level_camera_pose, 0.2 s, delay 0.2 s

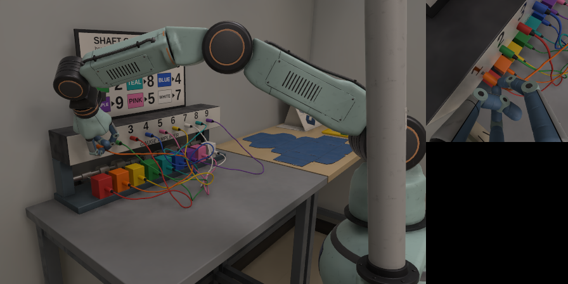R -308 268 882, 0 82 58, 82 33 -47, 15, tips 0 28 100, 9 4 143, -7 3 142. Base. Camera 1295, 0 27 96, 100 -1 0
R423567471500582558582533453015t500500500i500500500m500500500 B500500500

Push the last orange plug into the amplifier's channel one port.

R422567471500582558582533453000i487496493m513496492
